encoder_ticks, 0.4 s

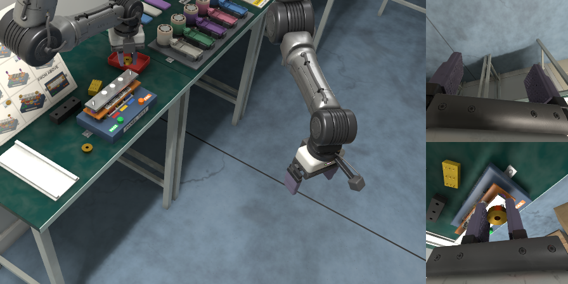R joints 3 25 -119 104 -9 -80 -51, -114 -91 138, -1 0 -100, 19 98 0, 27. L joints 21 -2 -19 71 5 -91 19, 514 105 213, 0 0 -100, 0 -100 0, 94. Torso joints 687. Base. Camera 906 -474 1022, -53 39 -75, 48 87 12
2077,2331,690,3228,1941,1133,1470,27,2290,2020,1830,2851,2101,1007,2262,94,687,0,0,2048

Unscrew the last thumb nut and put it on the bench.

1906,2311,796,2986,1806,1296,1886,16,2290,2020,1830,2851,2101,1007,2262,94,687,0,0,2048
